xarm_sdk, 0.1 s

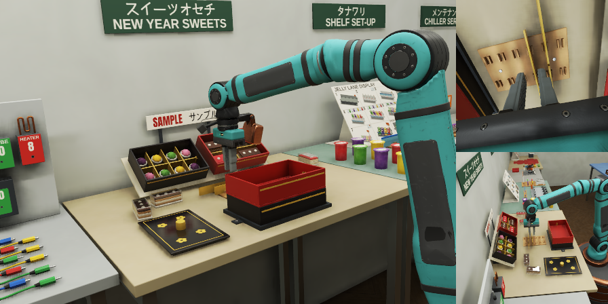R 600 365 925, -1 0 -100, 93 37 -1, 20. Camera -618 602 1246, 96 -18 -22, -20 -98 -7
arm.set_servo_cartesian([600.4, 365.2, 924.6, -179.6, -0.4, 111.4])
arm.set_gripper_position(153)

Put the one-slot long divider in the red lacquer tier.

arm.set_servo_cartesian([631.5, 371.4, 900.6, -180.0, -0.3, 111.4])
